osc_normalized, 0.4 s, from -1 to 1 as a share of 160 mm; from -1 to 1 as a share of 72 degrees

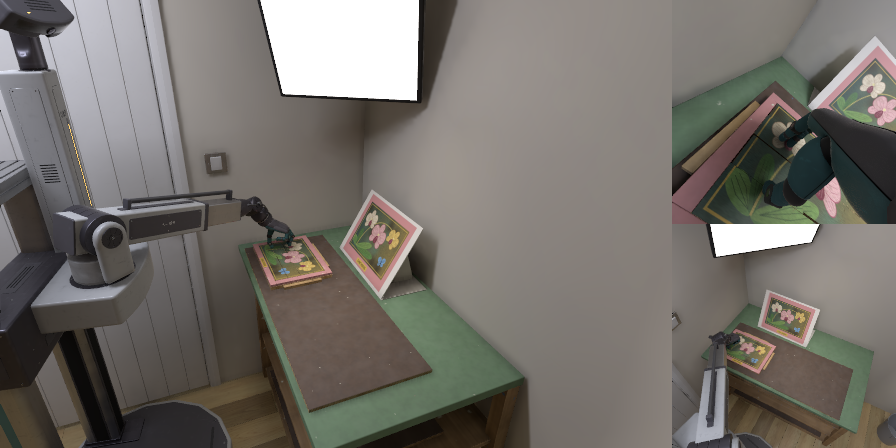R 562 495 53, 0 0 -100, 98 20 0, 60, tips 15 10 122, 24 85 123, 6 85 123, -9 31 78, -18 32 68. Base. Camera 491 -1055 868, 18 89 -42, 98 -20 0

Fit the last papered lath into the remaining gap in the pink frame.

[-0.029, -0.006, 0.065, 0.000, 0.000, 0.000, -0.29, 0.000, 0.000, 0.000, 0.000, 0.000, 0.000, 0.000, 0.000, 0.000, 0.000, 0.000, 0.000, -0.001, 0.000, 0.006, 0.000, 0.000, 0.000]
